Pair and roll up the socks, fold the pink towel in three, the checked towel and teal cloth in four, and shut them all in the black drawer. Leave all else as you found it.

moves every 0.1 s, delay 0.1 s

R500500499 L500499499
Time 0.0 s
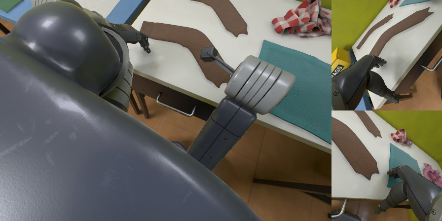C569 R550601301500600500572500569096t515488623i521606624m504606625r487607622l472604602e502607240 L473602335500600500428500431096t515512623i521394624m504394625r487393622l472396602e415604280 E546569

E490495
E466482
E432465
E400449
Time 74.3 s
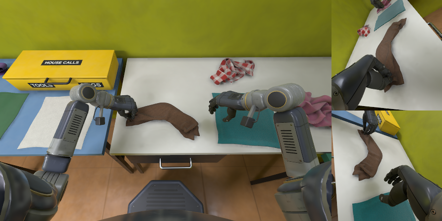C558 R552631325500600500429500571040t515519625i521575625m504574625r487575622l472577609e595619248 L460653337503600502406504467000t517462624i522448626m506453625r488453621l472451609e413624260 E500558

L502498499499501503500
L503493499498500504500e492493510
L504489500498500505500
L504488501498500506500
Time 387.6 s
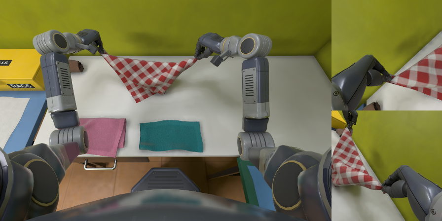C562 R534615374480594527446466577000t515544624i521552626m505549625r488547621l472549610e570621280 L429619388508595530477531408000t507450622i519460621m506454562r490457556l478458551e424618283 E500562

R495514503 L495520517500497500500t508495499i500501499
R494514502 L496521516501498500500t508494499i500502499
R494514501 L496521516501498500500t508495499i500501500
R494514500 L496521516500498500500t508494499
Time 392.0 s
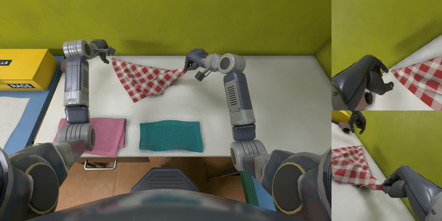C562 R526634377480594528445465576000t515544624i521552626m505549625r488547621l472549610e565625274 L429636394500598521503521402017t515476624i515430625m506457574r490460567l479461560e431620284 E500562

L510497482497496500500
L507498487498498500500
hold
L501500497
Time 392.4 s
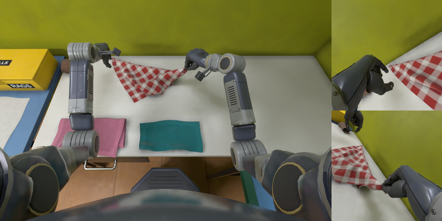C562 R526634377480594528445465576000t515544624i521552626m505549625r488547621l472549610e565625274 L432635387499598518508518402017t515476624i515430625m506457574r490460567l479461560e433622281 E500562

L500500499
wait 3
Lt500501500i500499500m500500501
Lt500508502i500490502m499499512r500500503l500501501
Lt500521502i502477502m498490532r499498524l501503513
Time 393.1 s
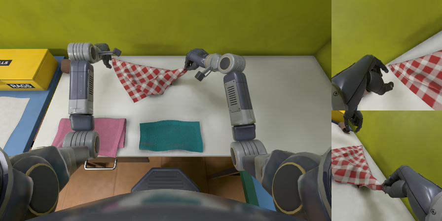C562 R526634377480594528445465576000t515544624i521552626m505549625r488547621l472549610e565625274 L432636387499598518508518402017t515476624i515430625m506457574r490460567l479461560e433622281 E500562

Lt500530499i504471499m498462546r496473550l499491538
Lt500527497i502477497m498441536r497447550l493459546
Li504487497m500449516r498438527l491438528
Lm501476501r501465505l495450505
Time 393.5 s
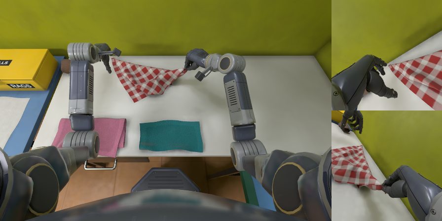C562 R526634377480594528445465576000t515544624i521552626m505549625r488547621l472549610e565625274 L432636387499598518508518402090t515508624i518397625m503410626r487423623l475437607e433622281 E500562

Lm500491499r501482497l499474493
Lr500492498l500489495
hold
L502499496500499500500t500490501i500507500m500509500r500507500l500507503
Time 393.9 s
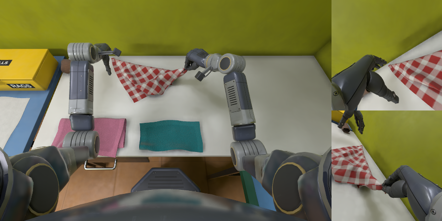C562 R526634377480594528445465576000t515544624i521552626m505549625r488547621l472549610e565625274 L432635387499598518508518402096t515512623i521396625m504394625r487394622l472399604e433622281 E500562

L508500490499497500500t500484501i500512500m500513500r500512500l500510505
L516501482498495500500t500486500i500513500m500513500r500512500l500511504
L523502473498492500500t500488500i500512500m500513500r500512500l500512502
L527505468497489499500t500486500i500513500m500512500r500512500l500512501
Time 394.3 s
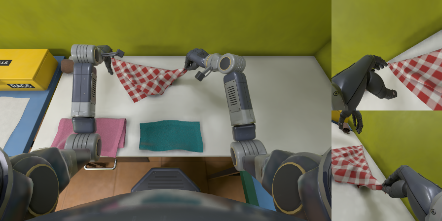C562 R526634377480594528445465576000t515544624i521552626m505549625r488547621l472549610e565625274 L437636382498599516514516402072t515496624i521409625m504408625r487406622l472411609e436625277 E500562

L527507469496488499500t500493500i500512500m500512500r500512500l500505500
L525509472496489499500t500496500i500505500m500505500r500506500l500502500
L524512475497489499500t500497500i500503500m500505500r500505500
L522514478497489499500r500504500l500501500
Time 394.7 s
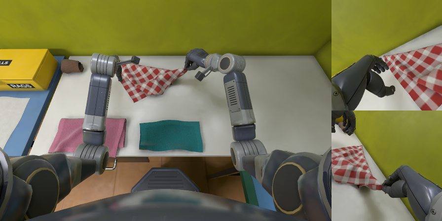C562 R526634377480594528445465576000t515544624i521552626m505549625r488547621l472549610e565625274 L447639370497599511529511405051t515487624i521422625m504420625r488419622l472419609e440628271 E500562

L520517481496489499500t500499500m500501500
L518520484496489499500t500493500i500505500m500502500
L515523488497489499500t500498500i500501500m500501500
L511523492498491499500
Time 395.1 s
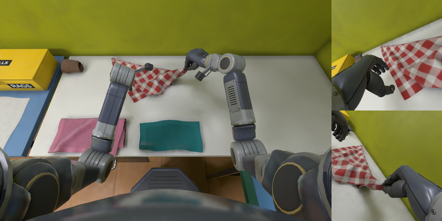C562 R526634377480594528445465576000t515544624i521552626m505549625r488547621l472549610e565625274 L456648361498600505547506412043t515482624i521425625m504423625r488423622l472420610e444629267 E500562

L507518494499494499500t500502500
L504511496499497500500i500499500
L501505498
L500500499500500500500
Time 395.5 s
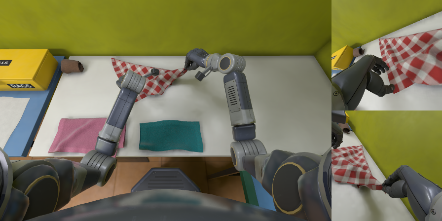C562 R526634377480594528445465576000t515544624i521552626m505549625r488547621l472549610e565625274 L459655359498600503554504416044t515483624i521424625m504423625r488423622l472420610e445630266 E500562

hold
hold
L500502500
L500506500
L500510500
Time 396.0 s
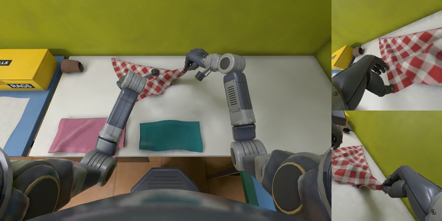C562 R526634377480594528445465576000t515544624i521552626m505549625r488547621l472549610e565625274 L459656359498600503554504416044t515483624i521423625m504423625r488423622l472420610e445630265 E500562

L499513500
L499512499
L499511499
L500508500
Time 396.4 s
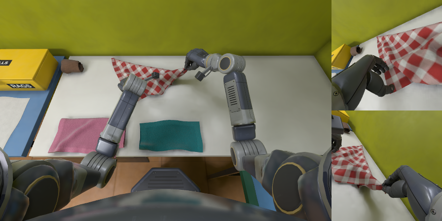C562 R526634377480594528445465576000t515544624i521552626m505549625r488547621l472549610e565625274 L459661359498600503554504416044t515483624i521423625m504423625r488423622l472420610e445630264 E500562

L500505500
hold
R500500499
hold
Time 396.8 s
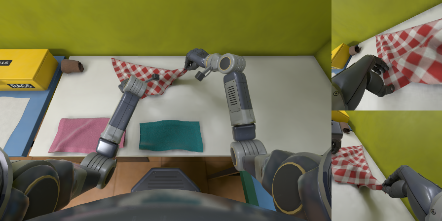C562 R526634377480594528445465576000t515544624i521552626m505549625r488547621l472549610e565625274 L459663360498600503554504416045t514483624i521423625m504423625r488423622l472420610e445630264 E500562

hold
Lt501496500i500504500m500504500r500504500l500503500
Lt501495500i500505500m500505500r500505500
Lr500505500l500504500
Lt501495500i500504500m500505500r500505500l500504500
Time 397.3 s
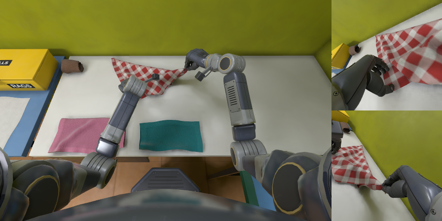C562 R526635377480594528445465576000t515544624i521552626m505549625r488547621l472549610e565625274 L459663360498600503554504416038t515481624i521428625m504428625r488427622l472424610e444630264 E500562

Li500504500m500505500r500505500l500504500
Lt500496500i500504500m500505500r500505500l500504500
Lt500496500i500504500m500505500r500505500l500505500
Lt500496500i500504500m500505500r500505500l500505500
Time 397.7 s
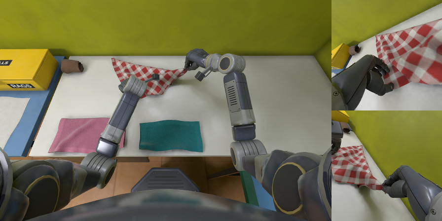C562 R526635377480594528445465576000t515544624i521552626m505549625r488547621l472549610e565625274 L459663360498600503554504416030t515478624i521432625m504433625r488433622l472428610e444630264 E500562

Lt500496500i500504500m500505500r500505500l500506500
Lt500495500i500505500m500505500r500505500l501506500
Li500505500m500505500r500505500l501506500
Lt501495500i500505500m500505500r500505500l500506500
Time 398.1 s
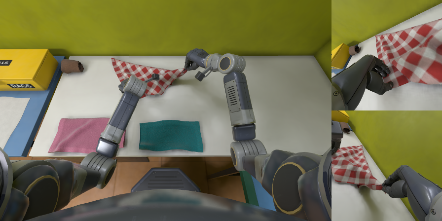C562 R526635377480594528445465576000t515544624i521552626m505549625r488547621l472549610e565625274 L459663360498600503554504416020t514474624i521438625m504440625r488439622l472436610e444630264 E500562

Lt501495500i500505500m500505500r500505500l500506500
Lt501495500i500505500m500505500r500505500l500506500
Lt500495500i500505500m500505500r500505500l500506500
Lt500495500i500506500m500505500r500505500l500506500
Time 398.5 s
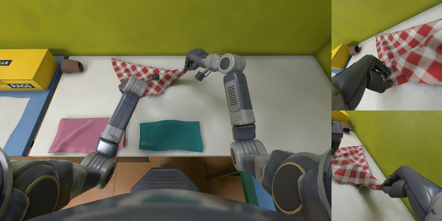C562 R526635377480594528445465576000t515544624i521552626m505549625r488547621l472549610e565625274 L459663360498600503554504416009t515469624i521444626m504447625r488446622l472444610e445630264 E500562

Lt500494500i500506500m500505500r500506500l500506500
Lt500493500i500507499m500506500r500505500l500505499
Lt500493500i500507498
Lt500493500
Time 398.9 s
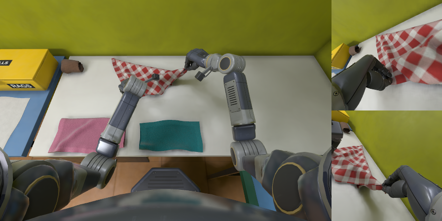C562 R526635377480594528445465576000t515544624i521552626m505549625r488547621l472549610e565625274 L459663360498600503554504416000t515464625i521450625m504452626r487452622l472451609e445630264 E500562

Lt500492499
Lt500491499
Lt500491499i499500500
Lt501486495i499505498m501503498
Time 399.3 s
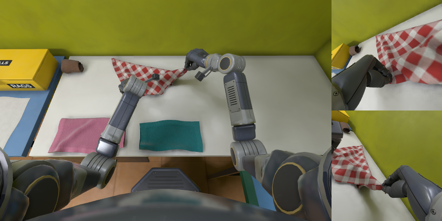C562 R526635377480594528445465576000t515544624i521552626m505549625r488547621l472549610e565625274 L459662360498600503554504416000t515461626i521451625m504453626r488453622l472451609e444630264 E500562

Lt503477490i498513494m501506496
Lt504470486i498517492m501507495
hold
Lt504472488m500506497
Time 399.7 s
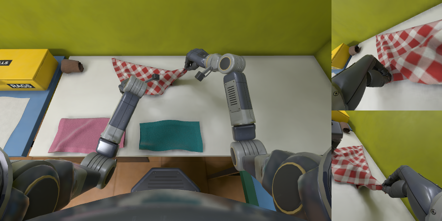C562 R526635377480594528445465576000t515544624i521552626m505549625r488547621l472549610e565625274 L459663360498600503554504416000t515456624i522450626m505454624r488453622l472451609e445630264 E500562

hold
hold
hold
L499499498
L499495498501500500500
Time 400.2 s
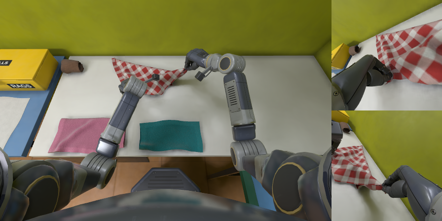C562 R526635377480594528445465576000t515544624i521552626m505549625r488547621l472549610e565625274 L459663359498600503554504416000t514453624i524450626m503455624r488453622l472451609e445630264 E500562

L500490499502501501500
L500487499502502501500
L500487499502502501500
L500489498502501501500
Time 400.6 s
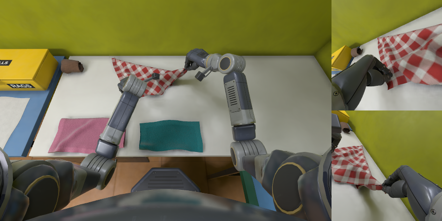C562 R526635377480594528445465576000t515544624i521552626m505549625r488547621l472549610e565625274 L459658359497600506552507415000t514453624i524450626m503455625r488453622l472451609e444630263 E500562

L500492499502501501500
L500495499t501504501i497500500m501495501r500496500l501496500
L500497499
Lt500504500i498501500m500496501
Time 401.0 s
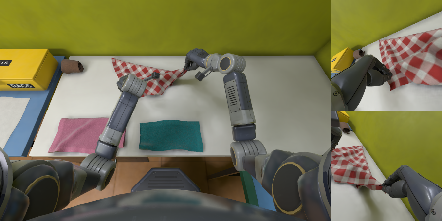C562 R526635377480594528445465576000t515544624i521552626m505549625r488547621l472549610e565625274 L459656359496600508551509414000t515455625i522447626m504452625r488450622l473448609e444630263 E500562

Li500502499r500499500
Lt500501499
Lt500498499i500501500m500499500
Li500499500
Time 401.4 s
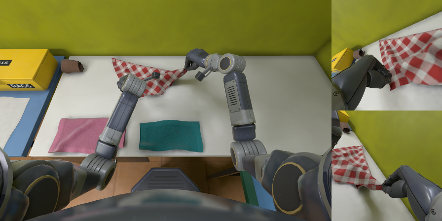C562 R526635377480594528445465576000t515544624i521552626m505549625r488547621l472549610e565625274 L459656359496600508551509414000t513459624i522451625m504450626r488449622l473447609e444630263 E500562

Lt501496499
L499500499t501495498i500501499m500501499
Li500502499
hold
Lt501496499
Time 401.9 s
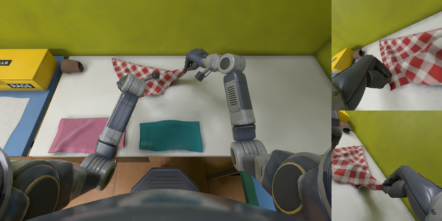C562 R526635377480594528445465576000t515544624i521552626m505549625r488547621l472549610e565625274 L459656359496600508551509414000t514457624i522449625m503450625r488449622l473447609e444630263 E500562

hold
Lt501499500i500499500m500499500r500497500l499497501
Lt501512502i501488502m499487502r500491501l498487502
Lt501526501i502473502m500477501r500474501l498476502
Lt501529500i500473500m501475500r500473500l500477500
Lt501519499i498483498m501485499l501486499
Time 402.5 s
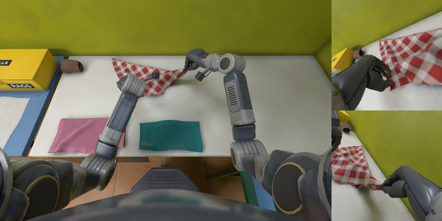C562 R526635377480594528445465576000t515544624i521552626m505549625r488547621l472549610e565625274 L459656359496600508551509414037t515479625i523425627m503428626r487426623l471425611e444630263 E500562

Lm501490499l502491498
hold
Lt500501500m500497500
hold
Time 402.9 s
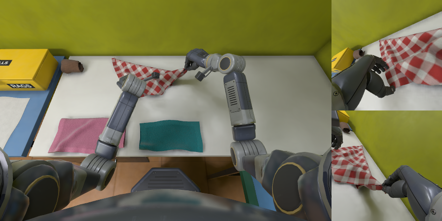C562 R526635377480594528445465576000t515544624i521552626m505549625r488547621l472549610e565625274 L459656359496600508551509414054t515488624i521419625m504418625r487419622l473416609e444630263 E500562

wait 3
L499501502499500500500
L497502505498499499500
L495504508497498498500e496497513
L495507508496498498500
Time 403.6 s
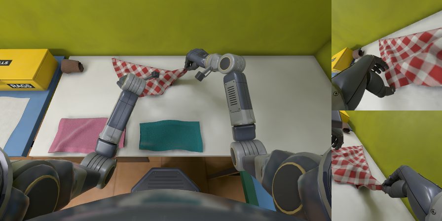C562 R526635377480594528445465576000t515544624i521552626m505549625r488547621l472549610e565625274 L458656361496600506552507415054t515488624i521419625m504418625r487419622l473416609e444630265 E500562

L496508506497498498500
L497508504497499498500
L498508501
L499509499
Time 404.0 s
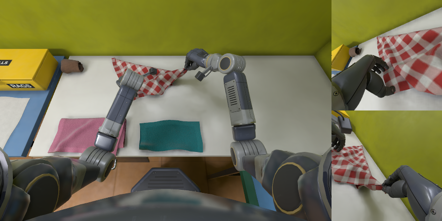C562 R526634377480594528445465576000t515544624i521552626m505549625r488547621l472549610e565625274 L457660363499600501554501416054t515488624i521419625m504418625r487418622l473416609e444629269 E500562

L500507499
L500504499
L500502499
L500502499
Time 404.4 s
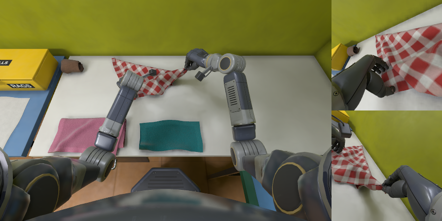C562 R526634377480594528445465576000t515544624i521552626m505549625r488547621l472549610e565625274 L457663364499600500554501416054t515488624i521419625m504419625r487418622l473416609e443629269 E500562

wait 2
Lt500494500i500505500m500505500r500505500l500505500
hold
Li500505500m500505500r500505500l500505500
Lt500495500i500505500m500505500r500506500l500505500
